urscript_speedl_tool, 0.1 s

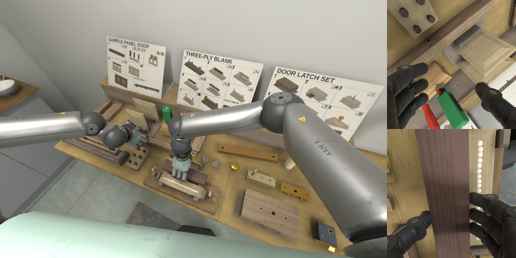R -49 689 295, -1 100 -2, -38 -3 -92, 45, tips 0 -33 145, 23 29 146, 0 29 147, -23 29 147. L -270 589 444, -4 77 64, -53 -55 64, 62, tips 0 41 145, 23 -38 147, 0 -39 147, -23 -39 147. Base. Head 7 52. Camera 1622, -1 78 62, 100 1 0

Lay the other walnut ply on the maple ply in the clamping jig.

speedl(in_tool([0.005, 0.062, 0.022, 0.00, 0.00, 0.00]), a=5) # right
rq_move(195) # right
set_thumb([0.000, 0.000, 0.000]) # right
set_index([0.000, 0.000, 0.000]) # right
set_middle([0.000, 0.000, 0.000]) # right
set_ring([0.000, 0.000, 0.000]) # right
speedl(in_tool([0.000, 0.000, 0.000, 0.00, 0.00, 0.00]), a=5) # left
rq_move(129) # left
set_thumb([0.000, 0.000, 0.000]) # left
set_index([0.000, 0.000, 0.000]) # left
set_middle([0.000, 0.000, 0.000]) # left
set_ring([0.000, 0.000, 0.000]) # left
set_base([0.000, 0.000, 0.00])
set_head([0.00, 0.00])
